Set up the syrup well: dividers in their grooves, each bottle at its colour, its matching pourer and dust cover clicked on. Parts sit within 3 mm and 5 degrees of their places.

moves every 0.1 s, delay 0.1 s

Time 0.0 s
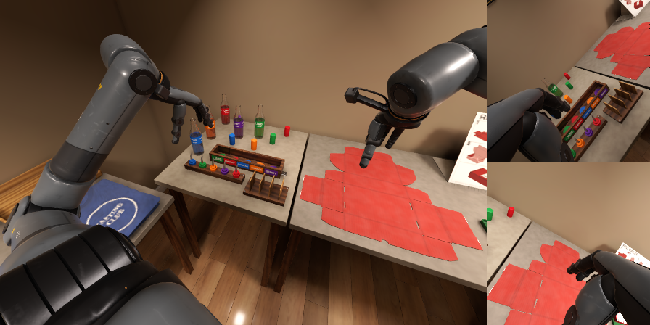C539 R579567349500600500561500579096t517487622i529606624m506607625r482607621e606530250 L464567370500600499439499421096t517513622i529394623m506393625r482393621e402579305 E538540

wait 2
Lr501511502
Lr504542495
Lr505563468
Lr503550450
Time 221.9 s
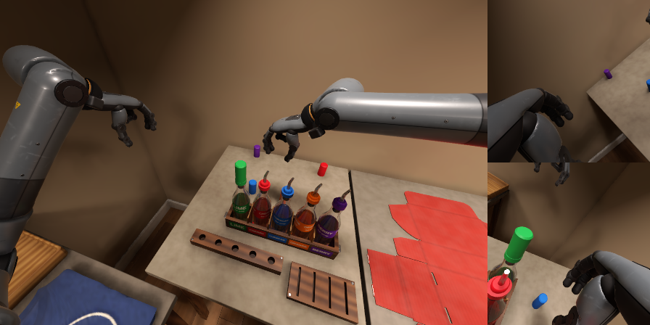C540 R529588365495600503418494557043t517517623i526577625m506577624r487540567e607526282 L428569364502600506463506407064t516494623i527413625m506413625r487460566e389582279 E508541

R522544508500483499500e501530510
R517546507501482499500e498533512
R512548505501483500500e495534513
R508548503500484500500e492533512
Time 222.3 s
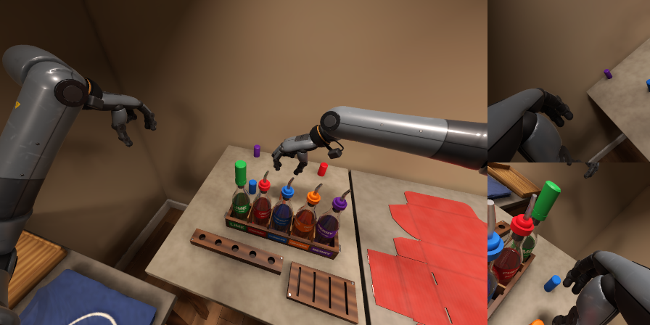C540 R537606368494600502407494537043t517517623i526577625m506577624r487540567e607536286 L428569364502600506464506407064t516494623i527413625m506413625r487460566e389582279 E508541

R505544501500485500500e490531512
R502534501500490500500e492523509
R501523500501495500500e494513505
R500511499e499506501
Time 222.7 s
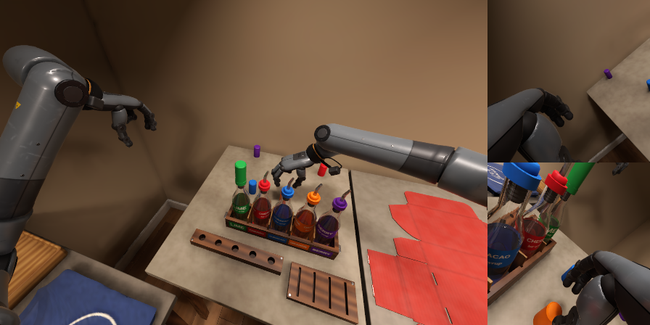C541 R539624369494600501402494519043t517517623i526577625m506577624r487540567e602550291 L428569364502600506463506407064t516494623i527413625m506413625r487460566e389582278 E508541

R500503500
hold
hold
hold
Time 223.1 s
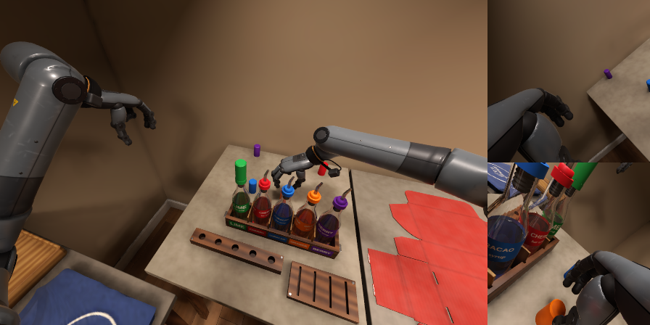C540 R539624369494600501402494519043t517517623i526577625m506577624r487540567e602550291 L428568364502600506464506407064t516494623i527413625m506413625r487460566e389581279 E508541

R500506500
R500513500
R500518500
R500520500
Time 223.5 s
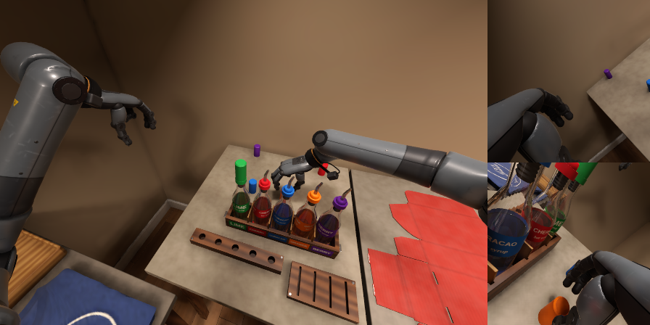C540 R539628369494600501402494519043t517517623i526577625m506577624r487540567e602552292 L428568364502600506464506407064t516494623i527413625m506413625r487460566e389581279 E508541

R500518500
R500512500
R500506499
hold
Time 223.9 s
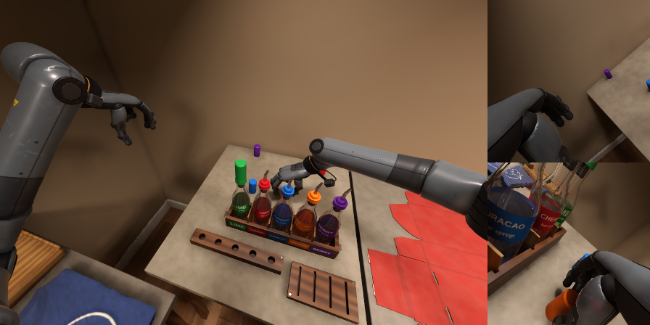C540 R539635369494600501402494519043t517517623i526577625m506577624r487540567e601556292 L428568364502600506463506407064t516494623i527413625m506413625r487460566e389581279 E508541

hold
Rt500503500i500498500m500498500
Rt500505500i500495500m500496500
Rm500496500
Rt500504500i500496500m500496500
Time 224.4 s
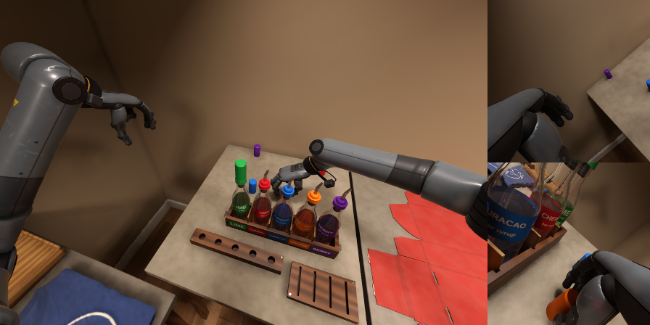C540 R539635369494600501402494519036t517521623i526573624m506573624r487540567e601556292 L428568364502600506463506407064t516494623i527413625m506413625r487460566e389581279 E508541

Rt500504500i500496500m500496500
Rt500504500i500496500m500496500
Rt500504500i500496500m500496500
Rt500504500i500496500m500496500
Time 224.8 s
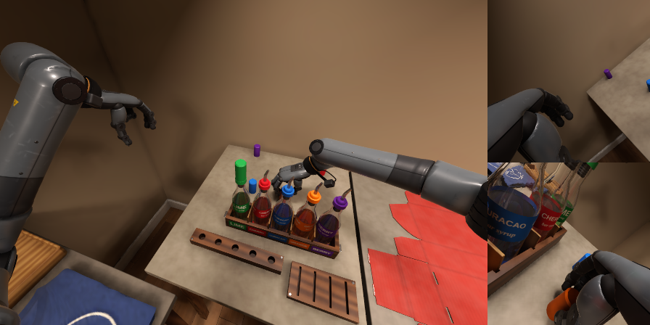C540 R539635369494600501402494519027t517525624i525568625m506569624r487540567e601556292 L428568364502600506463506407064t516494623i527413625m506413625r487460566e389581279 E508541

Rt500499500i500496500m500501500
Rt500503500i500499500m500499500
Rt501511498i500497499m500495499r500500498
Rt502518495i500494498m500492497r500500497
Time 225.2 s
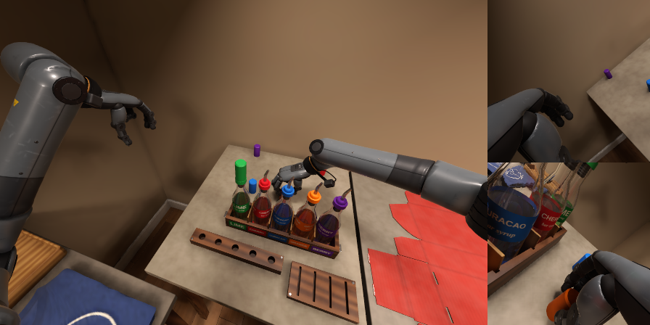C540 R539635369494600501402494519025t517526624i525567625m506568625r487540567e601556292 L428568364502600506463506407064t516494623i527413625m506413625r487460566e389581279 E508541

Rt501514496m500494498r500500497
Rt501514496i499493498m500492497r500500497
Rr500500497
Rr500500497
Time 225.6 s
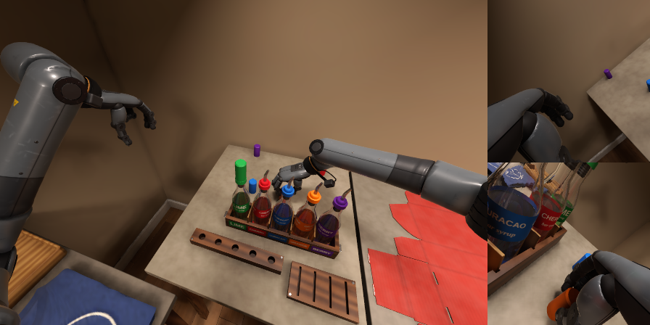C540 R539635369494600501402494519023t517527623i525566624m506567624r487540563e601556292 L428568364502600506463506407064t516494623i527413625m506413625r487460566e389581279 E508541

Rm500492498r500500497
R500498500
R500490500r500501497
R500479500e502486500
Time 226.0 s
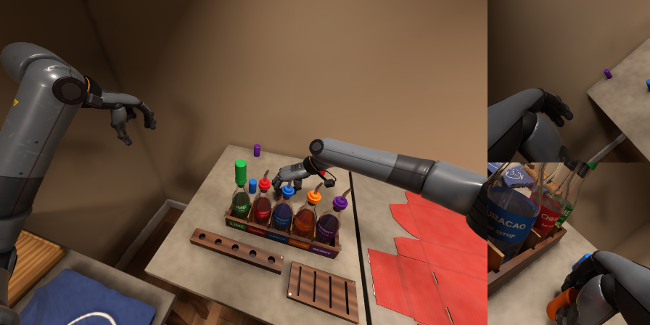C541 R539633369494600501402494519023t517527623i525566624m506567625r487541559e601555292 L428568364502600506463506407064t516494623i527413625m506413625r487460566e389581279 E508541

R500466499e506477497
R501456497r500501499
R501451495499500499500
R501448494t501514496i499492498m500492497r500501499
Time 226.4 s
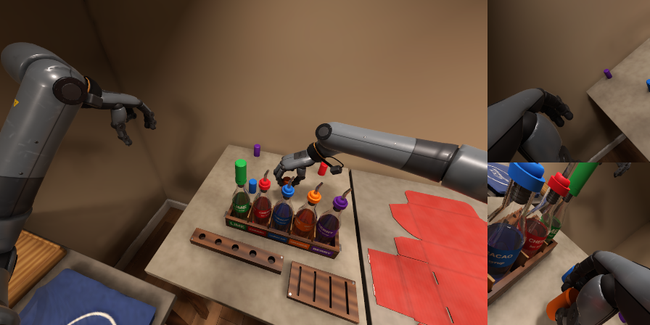C540 R539615368495600501402494519023t517527623i525566624m506567625r487542557e604545289 L428568364502600506463506407064t516494623i527413625m506413625r487460566e389581279 E508541

R502449491t501515496m500491497r500501499e509474489
R502450488t501516496e510474486
R503450484t501519495i499491498m500490496e511476483
R504452479e512480481
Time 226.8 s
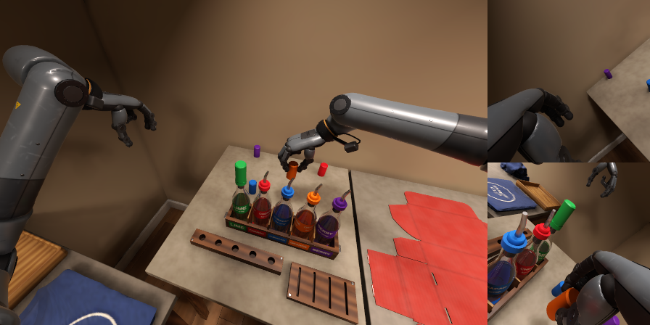C540 R540593363495600501402495519023t517527623i525566624m506567625r486543556e609535283 L428569364502600506463506407064t516494623i527413625m506413625r487460566e389582278 E508541

R505454475t502519494e513481478
R505458471e513481475
R506462466e514483471
R507465462e514485468
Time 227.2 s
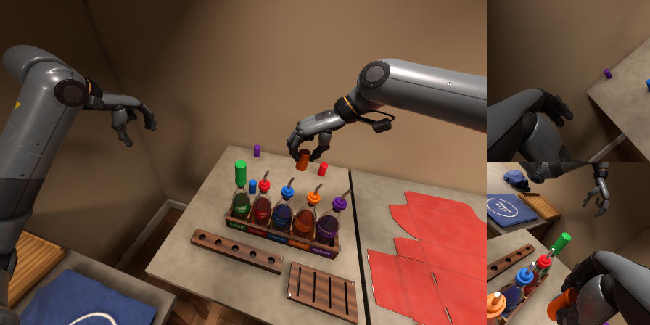C541 R542576352495600502402494519023t516527623i525565625m506567624r486543556e613528275 L428569364502600506463506407064t516494623i527413625m506413625r487460566e389582278 E508541

R507469461
R507473462
R506483469
R504493478
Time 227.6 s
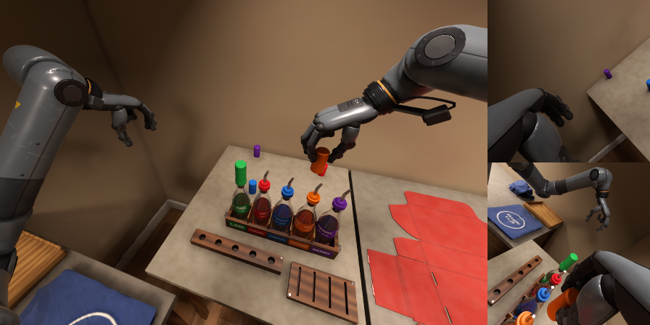C540 R545563334495600502402494519023t517527623i525565625m506567624r486543556e621523258 L428569364502600506463506407064t516494623i527413625m506413625r487460566e389582279 E508541

R502504489
R501512497
R500510500
hold
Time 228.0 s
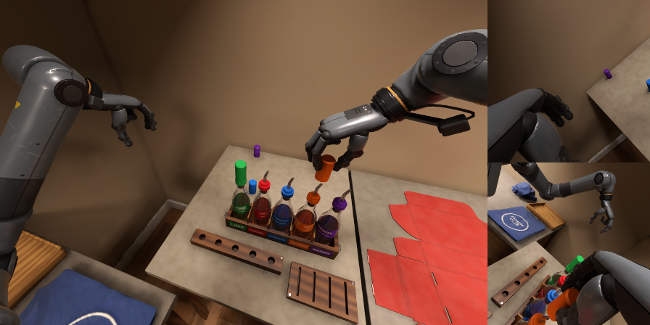C541 R546566331495600501402494519023t517527623i525565625m506567624r486543556e622523255 L428569364502600506463506407064t516494623i527413625m506413625r487460566e389582278 E508541

hold
hold
R500508500
R500516500500500501500
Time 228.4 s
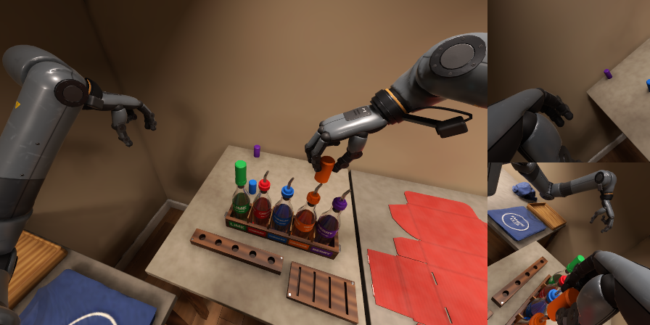C540 R546567331495600501402495519023t517527623i525565625m506567624r486543556e622524255 L428569364502600506463506407064t516494623i527413625m506413625r487460566e389582279 E508541

R501519500
R501520500
R500521499
R500521499e500502501
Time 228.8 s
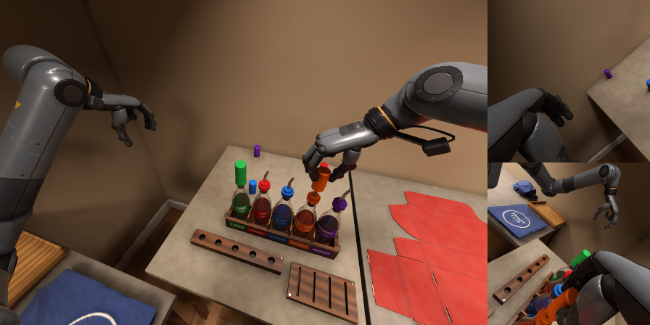C540 R546575331494600501402494519023t517527623i525565625m506567624r486543556e622525255 L428569364502600506463506407064t516494623i527413625m506413625r487460566e389582278 E508541

R500518500e500501501
R499514500
R500509499
hold
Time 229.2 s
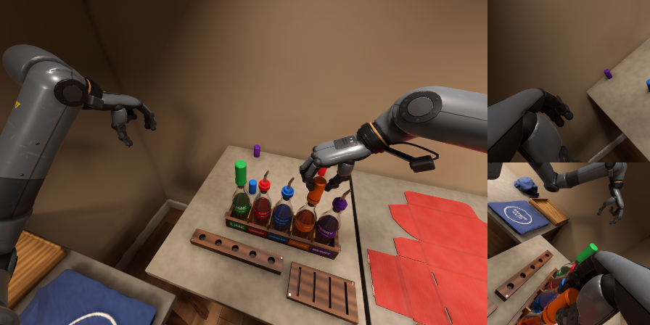C540 R546583331494600501402494519023t517527623i525565625m506567624r486543556e623527256 L428569364502600506464506407064t516494623i527413625m506413625r487460566e389582278 E508541

R500500500
hold
Rt502514496i499493498m500492497
Rt501505499i500498499m500497499
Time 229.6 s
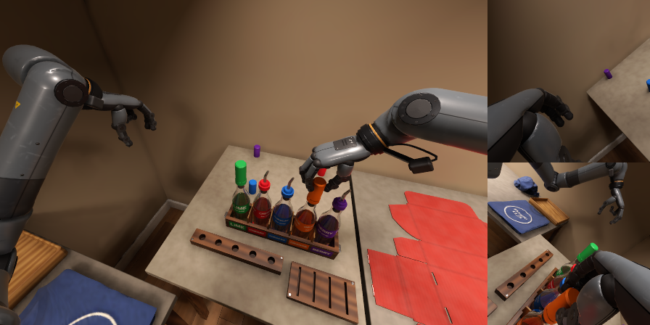C540 R546583331494600501402494519023t517527623i525565625m506567624r486543556e623527256 L428569364502600506463506407064t516494623i527413625m506413625r487460566e389582279 E508541

R500499500t500499500i500501500m500501500
Rt500499500i500501500
R500498499t500499500i500502500m500502500
R500492499t500498500i500502500m500502500
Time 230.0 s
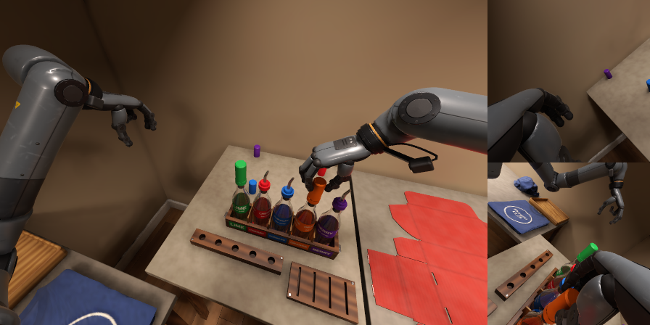C540 R546582331494600501402494519027t517525624i525567625m506569625r486543556e623527256 L428569364502600506463506407064t516494623i527413625m506413625r487460566e389582279 E508541

R500485500t500495500i501506500m500506500r500499502
R503481500m500505500r500499505
R506482499m500502500r500498506
R511489498r500498506
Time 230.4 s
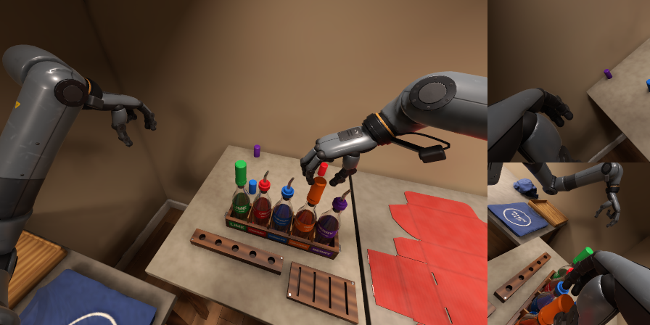C540 R547575330494600501402494519037t517520624i526573625m506574625r487541561e623525254 L428569364502600506463506407064t516494623i527413625m506413625r487460566e389582279 E508541

R516498498r500499505
R513505499
R506510499r500500502
R501512500
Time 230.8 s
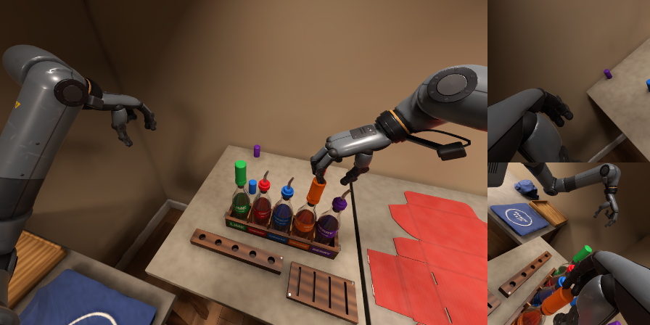C540 R552576330494600501402493519037t516520624i526573625m506573625r487540566e623526252 L428569364502600506463506407064t516494623i527413625m506413625r487460566e389582279 E508541

R500514499
R501518500m500501501
R502521500
R502522500i500502501
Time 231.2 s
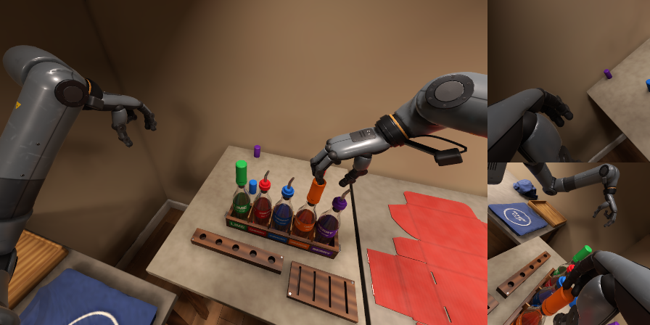C540 R552577331491600503402491519035t516520624i526572623m506571623r487540566e624527252 L428569364502600506464507407064t516494623i527413625m506413625r487460566e390582280 E508541

Rm500503502
Ri500503502m500504502
Rm500504503
R502519501i500504503m500505503 L502501504t500497500i500503500m500503499
R502511501 L508500505500503500500t500491500i499508500m500508499
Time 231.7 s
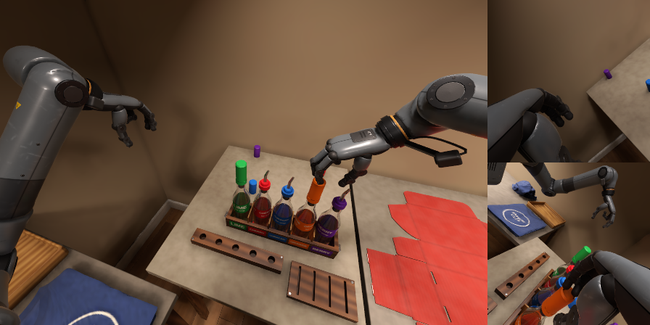C540 R552577331490599504402490519036t516520624i526572624m506572623r487540566e624527252 L428569364502600506463507407064t516493623i527413625m506413625r487460566e390582280 E508541

R502502501497500496500m500505503 L515501507500506500500t500497500i500501500m500501500
R503491501498503497500i500503501m500504502 L525509508499510500500t501489500i500505500m500505500r500500499
R507480500499506498500 L534516507499514500500t500497500i500504500m500504500r500500501
R519476497500511498500i500499499m500499499 L540520506500516500500t500497500m500505500r500500501
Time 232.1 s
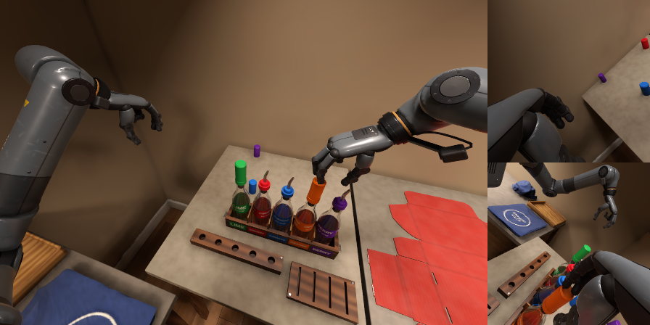C541 R553573330492600501403492522040t516520624i526576626m506576626r487540566e624525248 L436571365503600505453506412049t517484624i527419625m506419624r487460566e392582282 E508541

R532481495500516498500m500497498 L542523505501517500500t500497500i500502500
R539489495500518499500i500498499 L542525506501518500500t501486498i500507499m500506499r500500498
R538496496500517500500 L542527507500518500500t500499500i500502500m500501500r500501500
R527503498500513500500 L542528508500518499500t500504500r500500501
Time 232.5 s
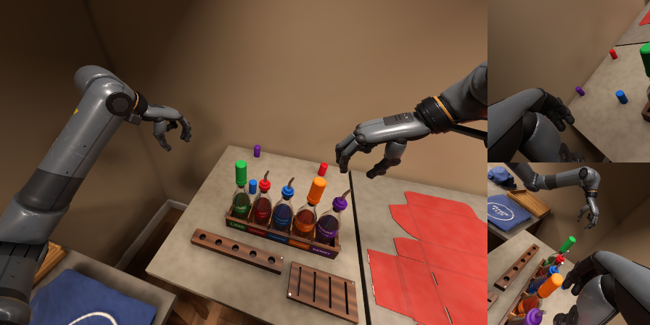C540 R567567329494600503411494545038t516520624i526574625m506574625r487540566e625524235 L454582369503600505431506428035t517476623i526425624m506425624r487460566e398586288 E508541

R515508500500509499500 L540528508500517499500r500500501
R506506500 L540527508500517500500
L540527507500518500500
R500501500500500500500 L540528507500518499500
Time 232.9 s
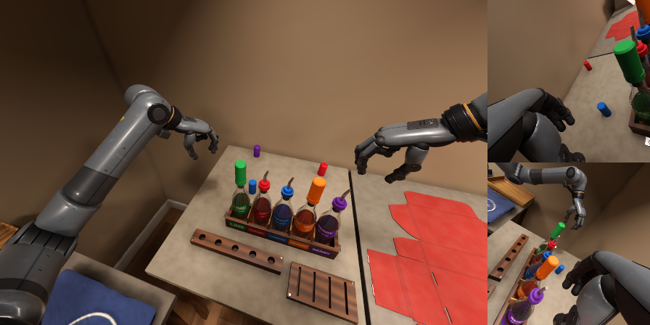C540 R573569328495600504416494554038t516520624i526573625m506574625r487540566e625524232 L471592372505600503416505446043t517483623i526424625m506423624r487460567e405588293 E508541

L540528507501517499500
L540529507501517500500
L540529507500518500500
L539529507500518500500
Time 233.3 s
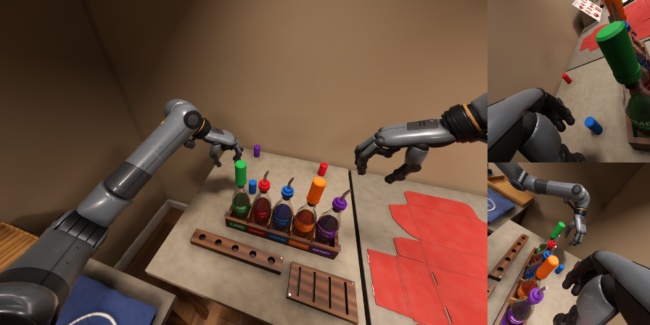C540 R573569328495600504416494555038t516520624i526573625m506574625r487540566e625524232 L491607375505600501403506475043t517483623i526424625m506423624r487460567e420589303 E508541

L537530506501517500500
L532529505501515499500
L525526504500513499500
L514522502500508500500
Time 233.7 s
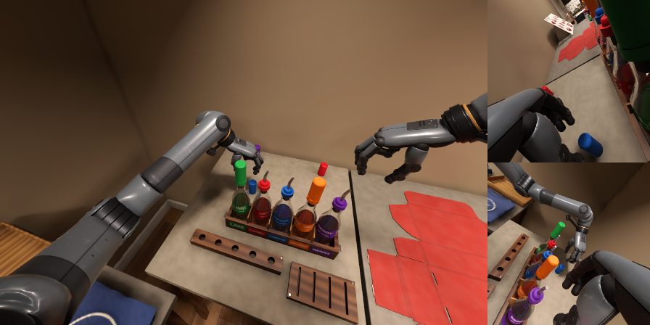C541 R573569328495600504416494554038t516520624i526573625m506574625r487540566e625524231 L505618377506600500400506497043t517483623i526424625m506423624r487460567e430588307 E508541

L505517501501503500500
L500510500
L498503499500500500500
hold
